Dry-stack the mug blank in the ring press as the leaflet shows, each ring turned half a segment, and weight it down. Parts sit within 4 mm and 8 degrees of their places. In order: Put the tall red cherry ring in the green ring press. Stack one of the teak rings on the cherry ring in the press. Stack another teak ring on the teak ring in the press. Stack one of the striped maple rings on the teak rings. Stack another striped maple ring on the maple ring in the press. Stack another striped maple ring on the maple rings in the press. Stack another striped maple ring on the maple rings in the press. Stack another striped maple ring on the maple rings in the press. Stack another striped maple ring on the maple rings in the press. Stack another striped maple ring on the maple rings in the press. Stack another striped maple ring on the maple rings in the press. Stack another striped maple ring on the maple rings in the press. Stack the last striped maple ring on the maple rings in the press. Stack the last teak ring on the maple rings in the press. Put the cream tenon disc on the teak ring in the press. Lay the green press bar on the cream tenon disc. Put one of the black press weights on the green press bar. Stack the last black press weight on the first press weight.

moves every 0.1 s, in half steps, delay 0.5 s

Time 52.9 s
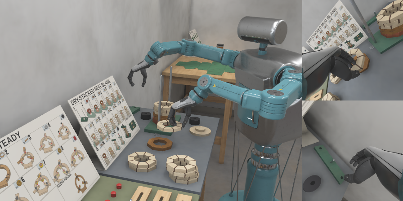C518 R486618682500600500402500518041t515519625i521575625m504575625e557573735 L538633583499600500599501485018t515470624i521437625m504436625e612588525

L472484603501506498500e432482586
L452488599501506498500e439488589
L440494592500506500500e450494589
L439498585e458498584
L448504569501504503500e471502570
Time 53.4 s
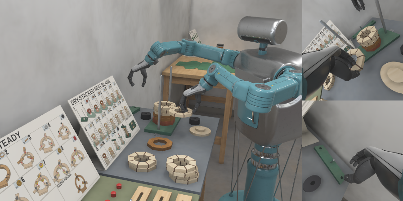C518 R486618682500600500402500518041t515519625i521575625m504575625e557573735 L550626606500600500598501479018t515470624i521437625m504436625e600585534

L459510550
L475510526
L491510511
L497506503
hold
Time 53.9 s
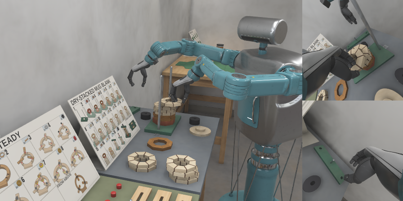C518 R486618682500600500402500518041t515519625i521575625m504575625e557573735 L540623632501600500597499474018t515470624i521437625m504436625e585581558

hold
hold
L501508498500498500500t502489497i499508498m500504499
L501516498t500499500i500501500m500501500
L500516500t500501500i500499500m500499500
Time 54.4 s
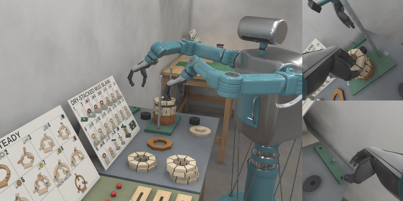C518 R486618682500600500402500518041t515519625i521575625m504575625e557573735 L532625641500600500596500473018t515470624i521437625m504436625e582583566

L500510500t500501500i500499500m500498500
L500506500t500501500i500498500m500498500
L500502500t500502500i500497500m500497500
Lt500509500i500491500m500492500
Lt500510500i500491500m500492500
Lt500507500
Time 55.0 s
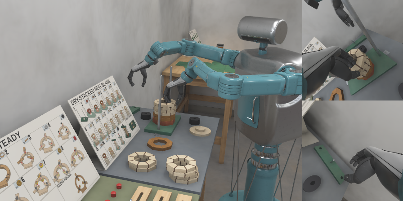C518 R486618682500600500402500518041t515519625i521575625m504575625e557573735 L532628641500600500596500474021t515472624i521435626m504435626e583584566

hold
hold
L502478496
L505460485
L510468452500496500500
